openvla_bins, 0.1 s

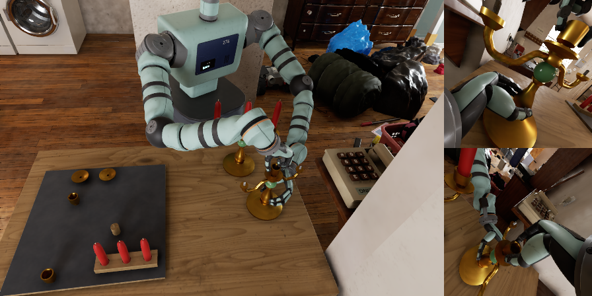R 155 57 810, -8 69 72, 98 -7 17, 17, tips 13 18 105, 13 58 105, 5 38 58. L 149 153 908, -86 47 -19, -48 -65 59, 32, tips 13 -15 105, 18 -59 105, 3 -60 105. Base. Camera 790, 7 -70 -71

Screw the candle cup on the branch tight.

128 128 128 128 128 128 67 124 129 128 132 127 128 128 128 128 128 128 128 128 128 128 53 128 128 128 128 128 128 128 128 128 128 128 128
